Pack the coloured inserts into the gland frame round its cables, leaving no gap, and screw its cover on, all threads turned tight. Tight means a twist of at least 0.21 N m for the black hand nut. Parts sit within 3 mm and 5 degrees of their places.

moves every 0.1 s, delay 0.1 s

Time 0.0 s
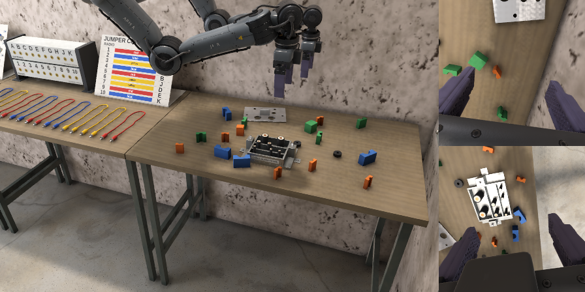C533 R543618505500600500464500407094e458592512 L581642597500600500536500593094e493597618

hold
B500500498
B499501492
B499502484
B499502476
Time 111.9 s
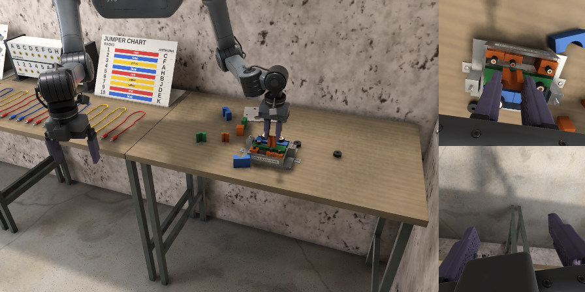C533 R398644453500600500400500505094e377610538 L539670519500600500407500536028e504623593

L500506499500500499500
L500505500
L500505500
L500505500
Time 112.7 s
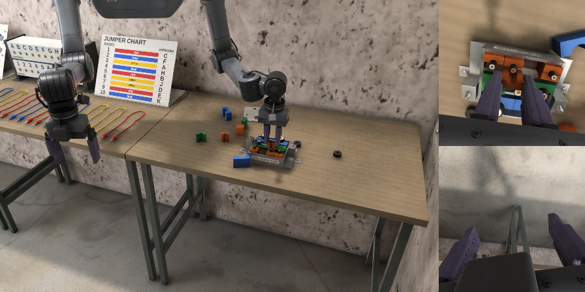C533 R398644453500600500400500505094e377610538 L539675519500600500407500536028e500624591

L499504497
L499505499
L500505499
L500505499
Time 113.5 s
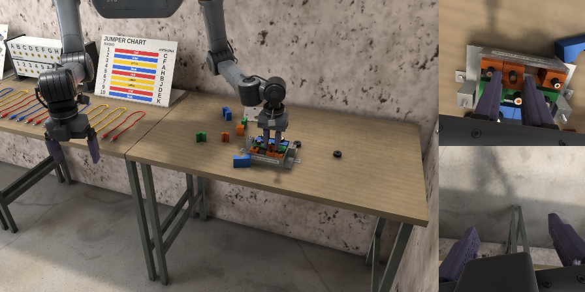C533 R398644453500600500400500505094e377610538 L539679518500600500407500536028e495625588

L501505500
L501505500
L501504500
hold
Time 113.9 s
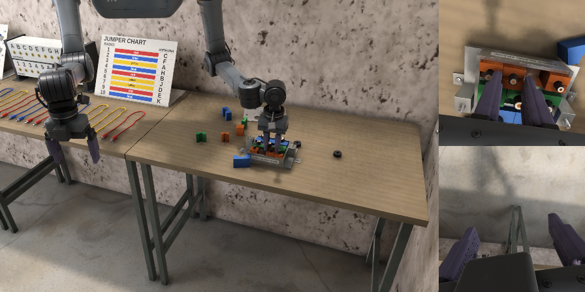C533 R398644453500600500400500505094e377610538 L539682518500600500407500536028e493625587

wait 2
L501500500500500500510
L501500500500500500504
L501496500
L501488500
L501487500
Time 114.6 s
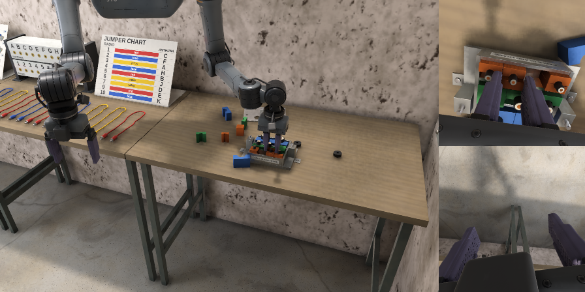C533 R398644453500600500400500505094e377610538 L539682518500600500407500536028e493625587

L502492499
hold
hold
hold
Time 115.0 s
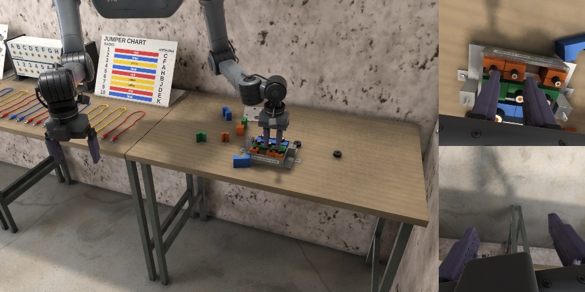C533 R398644453500600500400500505094e377610538 L539678518500600500407500536032e496625589

hold
hold
hold
B501498505
B504494514
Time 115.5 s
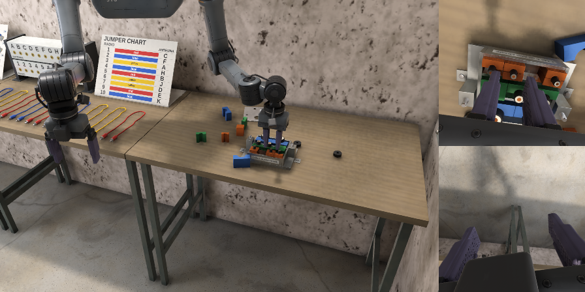C533 R398644453500600500400500505094e377610538 L539678518500600500407500536032e496625589

B507489523
B510484532
B513480541
B516477550
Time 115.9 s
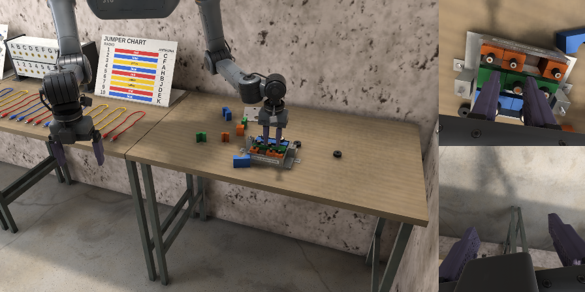C533 R403644448500600500400500498094e376610532 L540678523500600500405500530032e492625591

B518474557
B520471563
B522469568
B524467573
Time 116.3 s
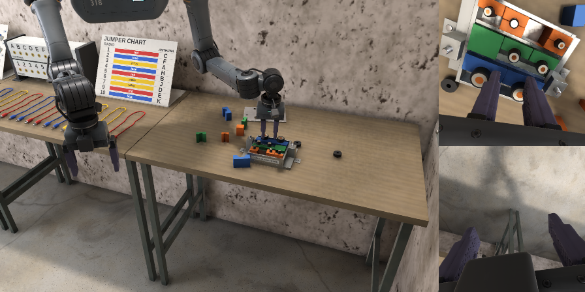C533 R417644439500600500402500481094e376610517 L538678536500600500401500513032e480625594

B525465576
B526465578
B526464579
B526464578
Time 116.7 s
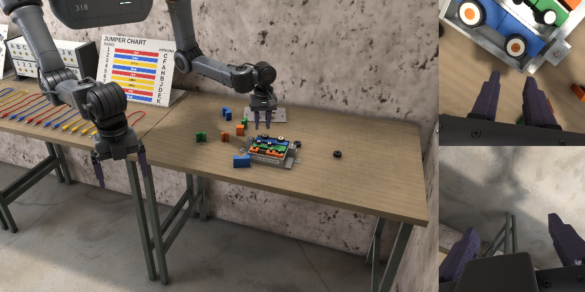C533 R437644430500600500409500459094e380610496 L533678553500600500401500490032e462625596

B525465576
B524467574
B523468571
B521470566
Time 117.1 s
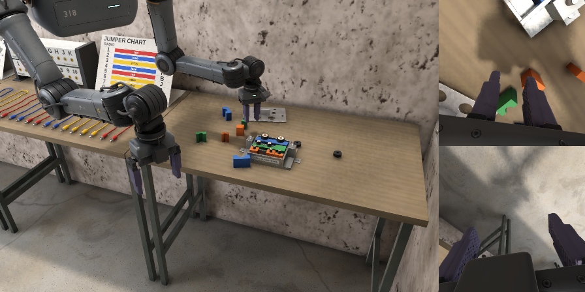C533 R460644426500600500421500438094e388610477 L523678568500600500406500466032e445625593

B519473560
B517476553
B514479545
B511483537
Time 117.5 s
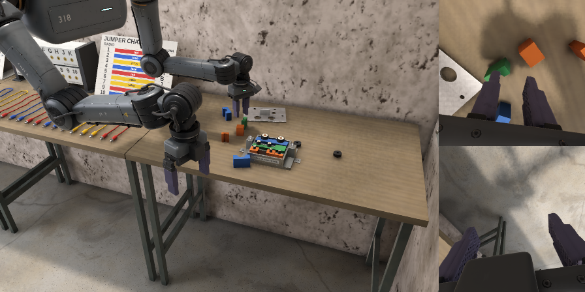C533 R478644427500600500434500425094e398610464 L514678579500600500414500449032e432625588

B509487528
B506491519
B503495510
hold
